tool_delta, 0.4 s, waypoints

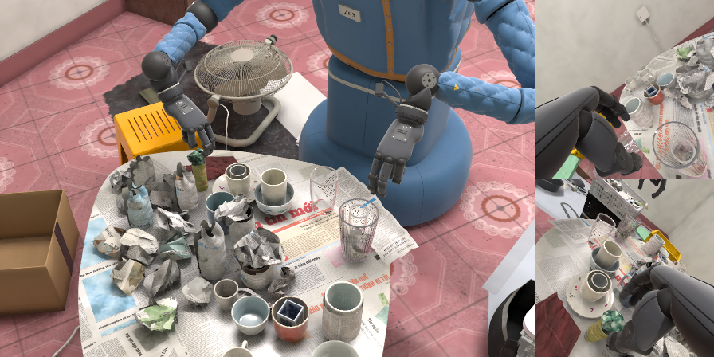R -207 1009 1224, 0 100 0, 70 0 -72, 54, tips 17 11 124, 27 82 125, 6 82 124, -13 41 67. L 220 912 969, -7 99 -12, 48 14 87, 52, tips 16 -13 124, 27 -81 125, 6 -81 125, -13 -40 67. Camera 1160, -2 68 73, 100 3 0

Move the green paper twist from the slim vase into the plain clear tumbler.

R500500530499500500501t500500500i500500500m500500500r500500500 L500500500500501500501t500500500i500500500m500499500r500500500
